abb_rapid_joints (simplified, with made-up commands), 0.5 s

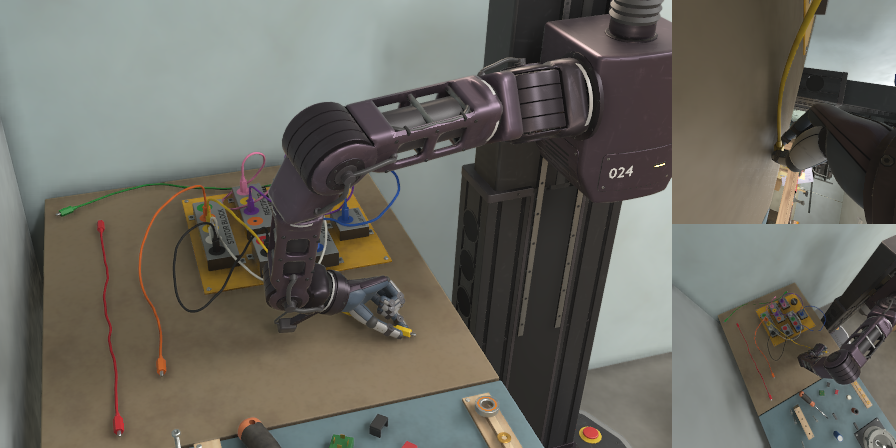R joints 120 72 132 101 20 66 -85, 76 -338 6, 52 60 -61, -74 68 3, 0, tips 12 31 104, 13 50 106, 5 37 60, -8 34 53, -17 33 48. Torso joints 642. Base. Camera 978 -711 829, -80 25 -55, 30 95 -1
MoveAbsJ [119.6,72.1,131.7,101.0,20.1,65.7,-85.1], v10, fine, tool0;
g_MoveTo 0.0;
Set_thumb [12.2,31.1,104.1];
Set_index [13.0,49.7,106.5];
Set_middle [5.5,36.6,59.9];
Set_ring [-8.0,33.6,53.0];
Set_little [-17.4,33.1,48.1];
Set_torso [641.6];
Set_base [0.0,0.0,0.0];

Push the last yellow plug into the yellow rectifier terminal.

MoveAbsJ [119.5,72.2,132.0,100.7,20.2,65.4,-84.9], v10, fine, tool0;
Set_thumb [16.1,57.5,91.0];
Set_index [19.8,17.6,88.8];
Set_middle [5.5,36.8,53.3];
Set_ring [-8.8,34.4,47.9];
Set_little [-17.8,34.2,43.8];
